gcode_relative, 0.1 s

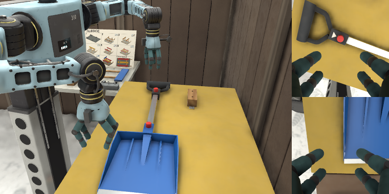R 358 -285 983, 0 0 -100, 99 17 0, 50, tips 19 -33 130, 19 33 131, -19 33 131, -19 -33 131. L 370 269 1032, 1 0 -100, 50 -87 1, 60, tips 19 38 131, 19 -38 131, -19 -38 131, -19 37 131. Base. Camera 659 -786 1409, -26 85 -45, 96 29 0

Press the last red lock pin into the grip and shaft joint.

T1 G91 G1 X0.0 Y0.0 Z0.0 A0.0 B0.0 C0.0 S50.4
T2 G91 G1 X0.0 Y0.0 Z0.0 A0.0 B0.0 C0.0 S60.5
